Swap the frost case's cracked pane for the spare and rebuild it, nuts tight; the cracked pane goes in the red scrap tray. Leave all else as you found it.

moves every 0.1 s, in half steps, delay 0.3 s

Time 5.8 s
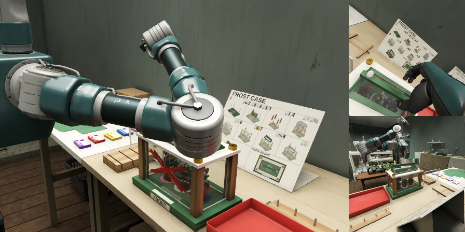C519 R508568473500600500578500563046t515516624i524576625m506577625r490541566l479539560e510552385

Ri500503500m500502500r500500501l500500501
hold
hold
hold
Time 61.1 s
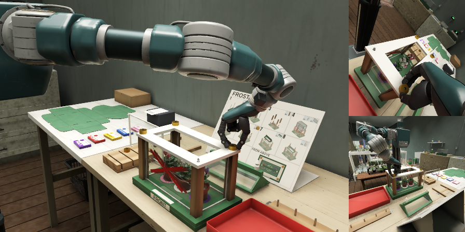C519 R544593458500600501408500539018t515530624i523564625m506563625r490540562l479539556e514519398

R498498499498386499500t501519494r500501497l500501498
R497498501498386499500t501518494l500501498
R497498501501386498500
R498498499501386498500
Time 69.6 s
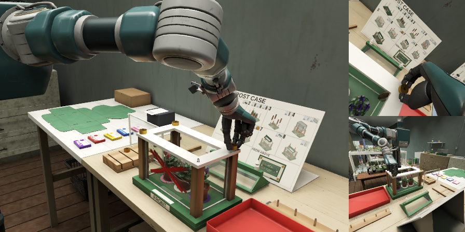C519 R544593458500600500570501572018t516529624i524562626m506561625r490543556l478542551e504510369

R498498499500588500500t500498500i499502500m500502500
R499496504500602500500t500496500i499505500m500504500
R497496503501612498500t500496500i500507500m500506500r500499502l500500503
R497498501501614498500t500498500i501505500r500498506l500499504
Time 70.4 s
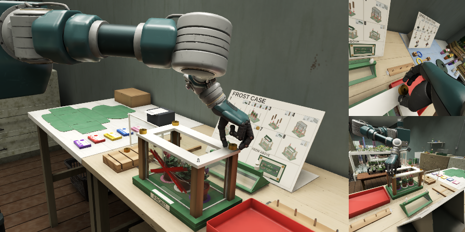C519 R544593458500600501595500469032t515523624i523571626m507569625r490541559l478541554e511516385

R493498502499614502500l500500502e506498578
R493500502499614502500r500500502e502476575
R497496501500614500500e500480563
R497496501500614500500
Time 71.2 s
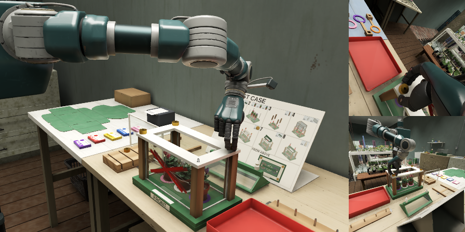C519 R544593458500600500454500411031t515523625i524570626m507569625r490540566l478539559e515516416

R496498499500614500500e498506449
R496500499501614498500
R496500499501612498500t500501500i500498500
R496500499503612499500t500505499i500496499m500498500r500501499
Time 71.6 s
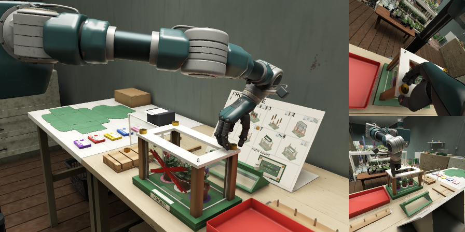C519 R544593458500600500406500466031t515523625i524570626m507569625r490540566l478539559e514522413

R496498499502600501500t500504500i500495500m500497501r500501500
R496498501502556501500t499505500i500494500m500496500
Ri500495500m500495500
R497500503501500498500t500504500i500499499m500499499
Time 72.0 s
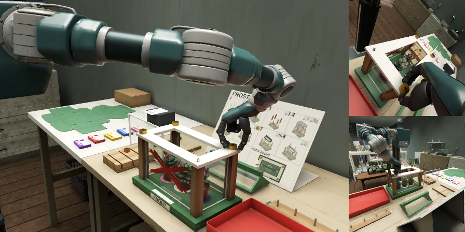C519 R544593458500600500418500557027t516526624i524567625m506569625r490540566l478539559e513522394

Rt500500499i500498500m500499500
Rt500505499i499496499m500498499r500500499
Rt501508498i499493499m500496499r500500497l500500498
R496498501500486500500l501500497
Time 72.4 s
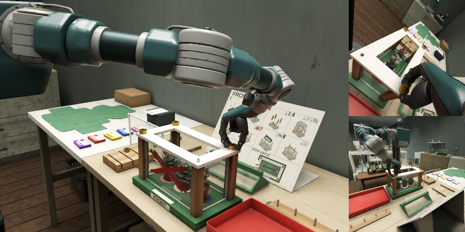C519 R544593458500600500428500569021t515529625i524564626m506565625r490541566l478539559e511521387

R496498501500442500500i499493498r499500497
R496500501498404499500r499500497l501501498
R497498501498388499500l501500498
R496498501498386499500t500509498m500497499r500500497l500500498
R496498499498386499500t499510497i498493498l500500498e502488583
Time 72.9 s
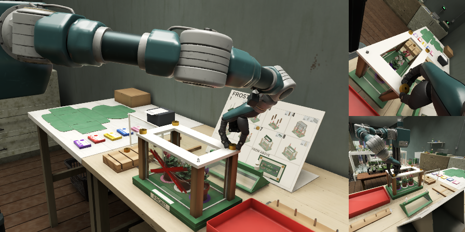C519 R544593458500600501416500554019t515530624i524563626m506564625r490541563l479540557e512522392

R496498499498386499500t499511497i498492498m500496499r500501497l500500498
R496498501498384499500r500501497l500501498
R496498501498384499500l500501498
R496498499501386498500r500501498l500501498
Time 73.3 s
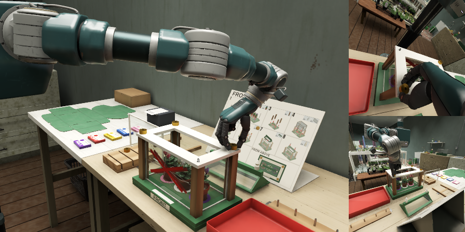C519 R544593458500600501404500473018t516530624i524563626m506563625r490540560l479540554e514522412

R497498501501386498500
R497498501498386499500
R497498501498386499500r500501499l500501499
R498496499500386500500e499470451
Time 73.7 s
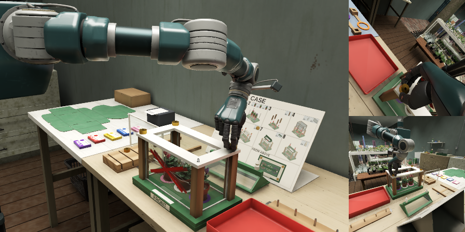C519 R544593458500600501458500409018t515530624i524563626m506563625r490541557l478541552e515517416

R498496499500386500500
R498498499499386497500
R498498499499388497500e488480422
R498498499500388500500e481498405
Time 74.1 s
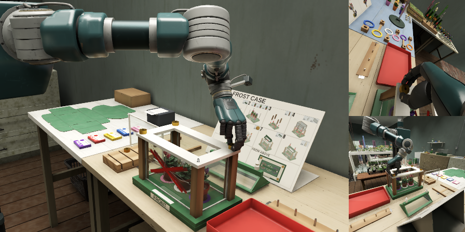C519 R544593458499600500542501409018t515530624i524562626m506563625r490543556l478542551e515511408

R498498499500386500500
R498498499500386500500
R498498499501392498500
R501498498501406498500
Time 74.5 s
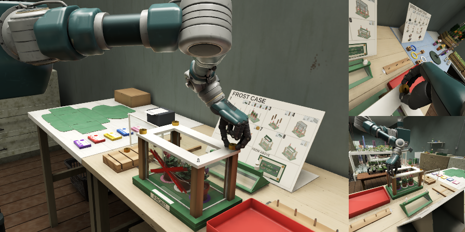C519 R543593458499600500596501473018t515529624i524562626m506563625r490543556l478542551e512508390

R501498498500420500500
R501498498500434500500t500508498i499495499m500498499
R501498498502464501500t500502500i500499500m500499500
R500498500502500501500t500499500i500501500m500501500e497510495
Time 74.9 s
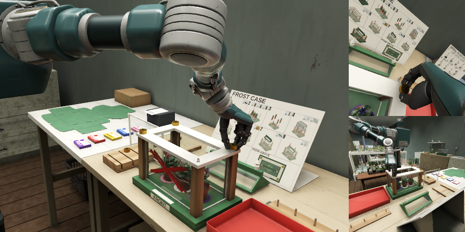C519 R543593458500600499586500550018t515530624i524562626m506563625r490543556l478542551e505509372

R500498500500542500500t499499500i500501500m500501500e503528499
R498496499500574500500t499498500i500502500m500502500
R498496499502594501500t500498500i500502500m500503500
R499496504503606499500t500495500i500507499m500505500r500499502l500499501
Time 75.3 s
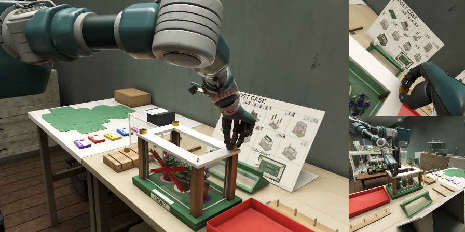C519 R543593458500600500569500573020t516528625i524563626m506563625r490543556l478542551e504509369

R499498504500612500500i500506499m500505500r500499504l500499503e535504590
R497498501500614500500t500498500i500504499l501497504
R496498501500616500500r500499506l501498505
R494500500499616502500i500499500l501499502
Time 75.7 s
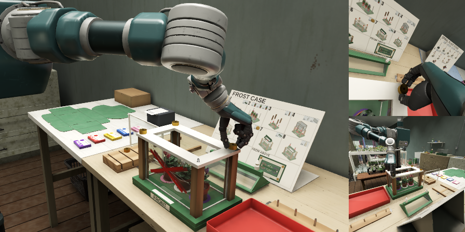C519 R544593458499600501599500516026t515525625i524566626m506566625r490542556l478542551e508513377

R494500500497616501500r500500504l500500502e514518591
R496498501497616501500r500500502l500500502
R496498501499614502500r500500502e504496575
R494500500501614503500e502482568
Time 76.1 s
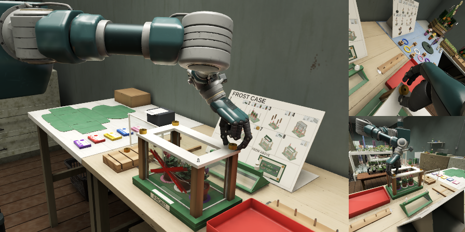C519 R544593458500600501576501435032t515523625i524570625m506570625r490541562l478539556e514516397

R497496501500614500500r500499501l501500502e497490552
R497496501500614500500r500499501e497504539
R496496499500614500500
R496498499500612500500
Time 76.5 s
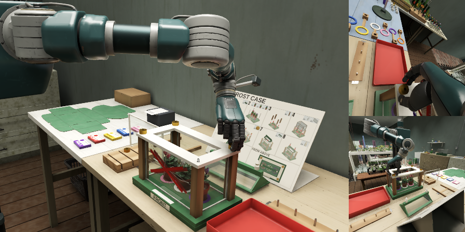C519 R544593458500600500500500400032t515523625i524570625m506570625r490541565l478539558e515515413

R496500499502612501500
R496500499502612501500e499512464
R496498499500614500500
R496498499500614500500
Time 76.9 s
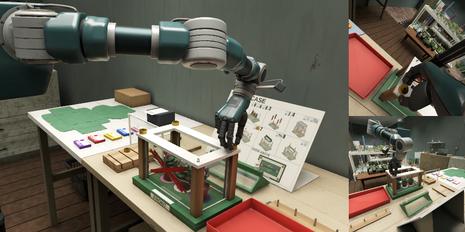C519 R544593458500600500424500435032t515523625i524570625m506570625r490540566l479539559e515518417

R496500499501614498500t500503500m500499500
R496500499501614498500t501507499i499497500m500497500r500500499l500500499
R496500501503586499500t500505500i500495500m500495500r500501500l500500501
R496498501503540499500t500505500m500495500
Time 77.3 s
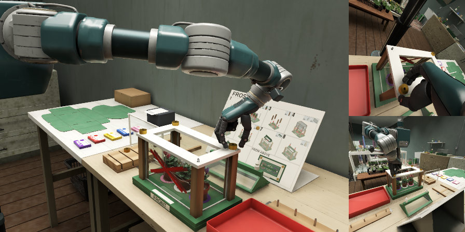C519 R544593458500600499401500515032t515523625i524570625m506570625r490540566l479539559e514520404

Rt499503500i500495500m500495500r500500501l500500501
Rt500504500i500495500m500500499
Rt500501500i499500500m500499500
Rt500506498i499498499m500498499r500500499l500500499
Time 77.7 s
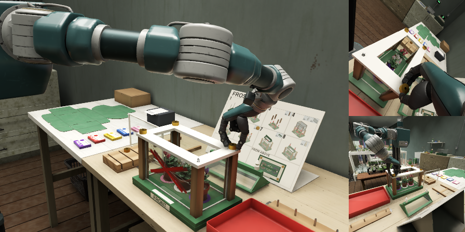C519 R544593458500600500427500569022t515529624i524566625m506567626r490540566l479539560e511519388

Rt501510497i499496499m500495499r500500497l500500497
R496500501500474500500t500508498l501500497
R496500501500428500500t500508498i499495499r500500497
R495500503498396499500r500500497l501501497
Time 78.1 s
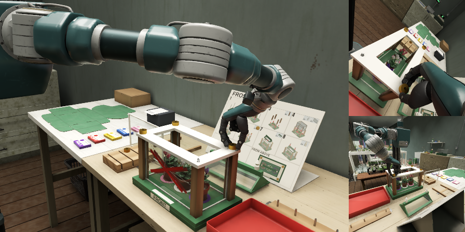C519 R544593458500600500427500569020t515530624i524565625m506565625r490540566l479539560e511519388

R495498503498388499500t501509497
R496498501500386500500t500510497i499495498m500496498r500500497
R494498500500384500500t499512497i499494498m500495498r500500497l500500498
R494498500498384499500l500500498
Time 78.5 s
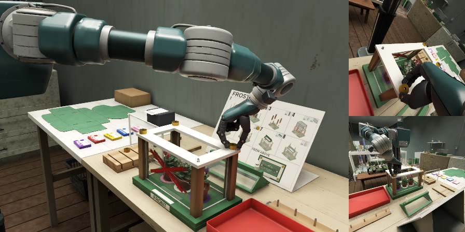C519 R544593458500600500402500519019t516530624i523564626m506563625r491540562l479540556e514521400

R494498500499386497500r499501497l500500498
R496498501499386497500m500496499l500501498
R496498501498384499500e501470504
R496498501498384499500
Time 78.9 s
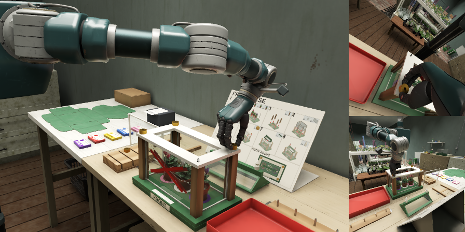C519 R544593458500600501415500447018t516530624i523564625m506563625r491540559l479540554e514520415

R496498499499384497500r500501499l500501499
R496498499499384497500
R496498499498386499500
R498498499500386500500t498511496r500502499e496474437
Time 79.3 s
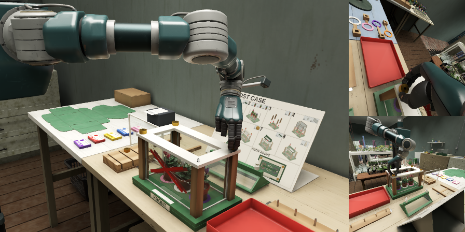C519 R544593458499600500496500400018t516531624i523564625m506563625r490541557l479541552e515514415

R498498499500386500500
R498498499501386498500e486498404
R498498499501386498500
R498498499500386500500e469516391
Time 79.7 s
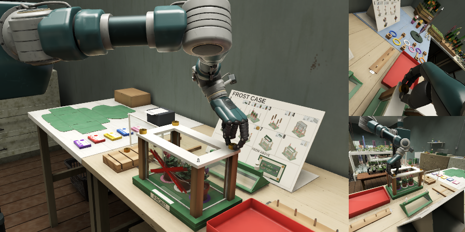C519 R543593458499600500574501432018t515530624i523564625m506563625r490543556l478542551e514508404

R498498499500386500500
R499496497501396498500
R499498497501412498500
R499498497500422500500
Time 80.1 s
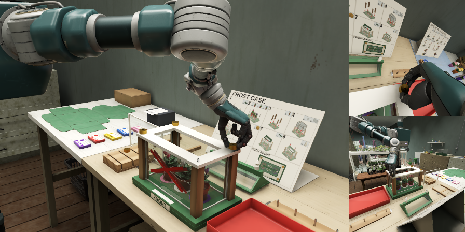C519 R543593458499600499599501512018t515530624i523563625m506563625r490543556l478542551e510508383

R501498498502440501500t500506499i500497499m500497499
R500498500t500501500i500499500m500499500
R500498500502512501500t500499500i500501500m500501500e499514496
R498496499502552501500t499498500i500502500m500502500e505528504
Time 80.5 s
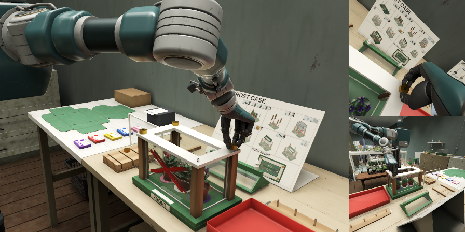C519 R543593458500600499572501570018t515531624i523564625m506563625r490543556l478542551e504510369

R498496499502578501500t499498500i500503500m500503500
R497496501502594501500t500498500i500503500m500503500
R497496503500606500500t500497500i500503500m500504500
R497498503500614500500
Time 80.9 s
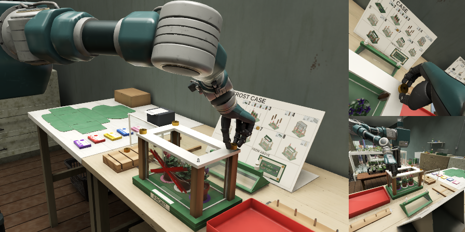C519 R543592458500600500583500555022t515528624i524566625m506565625r490543556l478542551e503512368

R497500503500614500500r500499502l500499501e533506596
R496500501500614500500t500499500i500501500m500501500r500498504l500498504
R496498501500616500500t500499500m500501500r500499503l500499503
R494498500499616502500r500498507l501499506
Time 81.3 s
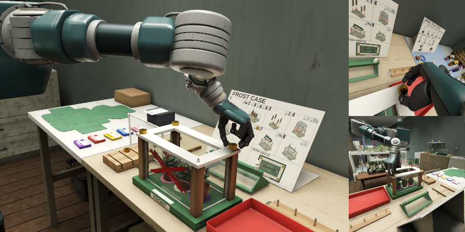C519 R544592458499600501598501479029t515525624i524569625m506569625r490543556l478542551e510515382

R494498500499614504500r500499505l501499504e508508578
R494500500499614504500r500499505l501499504e505480580
R496498501500614500500l500500502e503472573
R497496501500614500500r500500502l500500502e499494552
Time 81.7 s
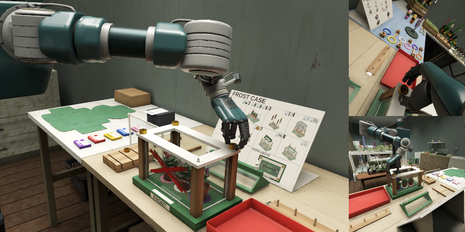C519 R544592458500600501548501412030t515524624i524570625m506570625r490541562l478540556e514518401

R497496501500614500500
R496498499500614500500
R496500499502612501500
R496500499502612501500
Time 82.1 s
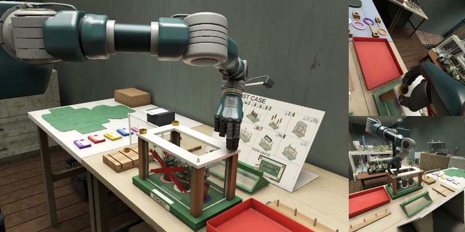C519 R543592458500600500464500407031t515524624i524570625m506570625r490540565l478539559e515515415

R496498499500614500500
R496500499500614500500e500506443
R496502499500612500500i500499500m500499500
R496500499501612498500t500502500
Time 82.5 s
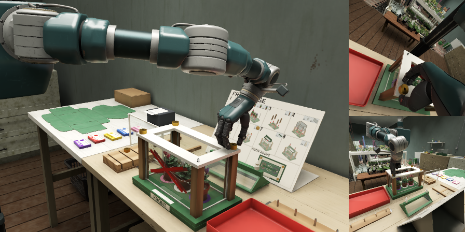C519 R544593458500600500406500466031t515524624i524570625m506570625r490540566l479539560e514521414

R496500499501612498500t500500501
R496498501503580499500t500504500i500495500m500495500
Rt500505500
Rt500506500i500495500m500495500
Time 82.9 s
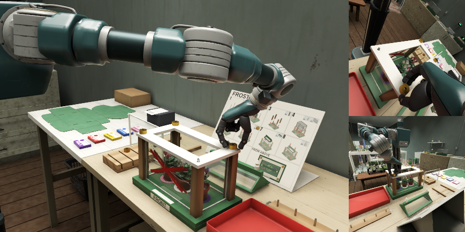C519 R544593458500600499413500549029t515525624i524569625m506569625r490540566l479539560e513521397

Rt500505500i500495500m500500499
Rt500499500i500495500m500502500
Rt500504498i499498499m500498499
Rt501509497i499497498m500494499r500500498l500500498
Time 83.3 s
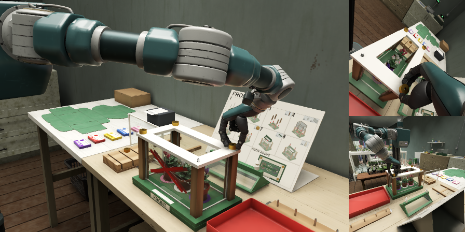C519 R544593458500600500427500569021t515529625i524564625m506565626r490540566l479539560e511521387

R496500499500466500500t501507498i499499499m500495499r500500497l501500497
R496498499500420500500i499498499m500497499
R496498501498394499500t500506499i499497500m500496499r500500497l501501497
R496498501498386499500t500507498i500496499r500500497
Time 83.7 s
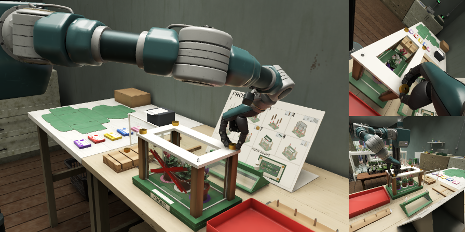C519 R544593458500600500425500566019t515530624i524563625m506565625r490540565l478539559e511521387

R496498501498384499500t499509498m500496499l500500498
R496498501498386499500t499510497i499495498m500495498r500500497l500500498
R496498501498386499500t499511497l500500498
R496498501499386497500r500501497l500501498e500478532
